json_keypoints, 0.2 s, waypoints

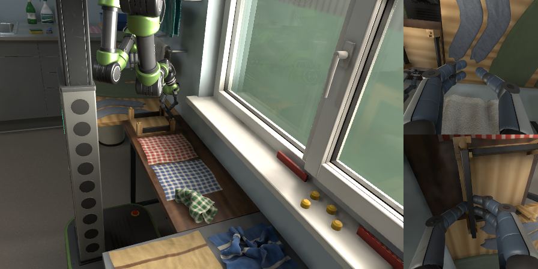R 349 222 99, -15 -1 -99, -99 1 15, 3, tips 0 -11 145, 12 10 145, -12 10 145. L 217 470 260, 0 0 -100, 0 100 0, 16, tips 0 18 146, 12 -15 146, -12 -15 146. Base. Camera -200 -1259 822, 41 78 -48, 91 -41 10
{"right": {"points": [366.7, 223.4, 217.6, 360.3, 222.4, 97.2, 337.1, 222.5, 100.7], "thumb": [0.0, -10.7, 144.8], "index": [11.5, 9.8, 145.4], "middle": [-11.5, 9.9, 145.2]}, "left": {"points": [217.3, 469.8, 379.6, 217.3, 487.7, 259.6, 217.2, 451.8, 259.6], "thumb": [0.0, 17.5, 145.7], "index": [11.5, -15.5, 146.5], "middle": [-11.5, -15.5, 146.5]}, "base": [0.0, 0.0, 0.000]}

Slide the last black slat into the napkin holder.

{"right": {"points": [367.2, 222.9, 211.2, 359.1, 222.0, 91.1, 339.3, 222.1, 94.1], "thumb": [0.0, 15.0, 131.1], "index": [11.5, -14.3, 132.0], "middle": [-11.5, -14.2, 132.2]}, "left": {"points": [217.2, 469.7, 379.6, 217.2, 487.5, 259.6, 217.1, 451.8, 259.6], "thumb": [0.0, 17.0, 145.0], "index": [11.5, -15.6, 146.5], "middle": [-11.5, -15.6, 146.5]}, "base": [0.0, 0.2, 0.000]}
